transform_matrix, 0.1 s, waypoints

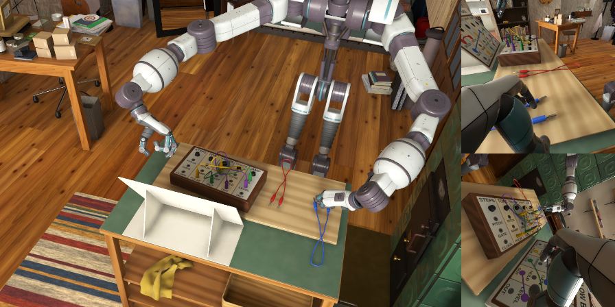R 880 -453 1005, 48 14 -87, -27 96 0, 35, tips 23 20 140, 23 96 142, 9 54 93. L 692 221 846, -44 0 -90, -16 98 8, 41, tips 22 -15 150, 22 -99 148, 9 -54 92. Base. Camera 1869 211 2044, -71 -26 -66, -38 92 4
right matrix: -0.833 -0.273 0.481 0.880 -0.235 0.962 0.140 -0.453 -0.501 0.003 -0.866 1.005; gripper: 0.035; thumb: 0.023 0.020 0.140; index: 0.023 0.096 0.142; middle: 0.009 0.054 0.093
left matrix: -0.883 -0.158 -0.442 0.692 -0.177 0.984 0.003 0.221 0.434 0.081 -0.897 0.846; gripper: 0.041; thumb: 0.022 -0.015 0.150; index: 0.022 -0.099 0.148; middle: 0.009 -0.054 0.092
base: 0.000 0.000 0.000

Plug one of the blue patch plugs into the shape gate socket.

right matrix: -0.833 -0.273 0.481 0.880 -0.235 0.962 0.140 -0.453 -0.501 0.003 -0.865 1.005; thumb: 0.023 0.019 0.140; index: 0.023 0.097 0.141
left matrix: -0.883 -0.158 -0.442 0.696 -0.178 0.984 0.004 0.222 0.435 0.082 -0.897 0.848; gripper: 0.029; thumb: 0.024 -0.024 0.133; index: 0.025 -0.091 0.135; middle: 0.009 -0.054 0.091
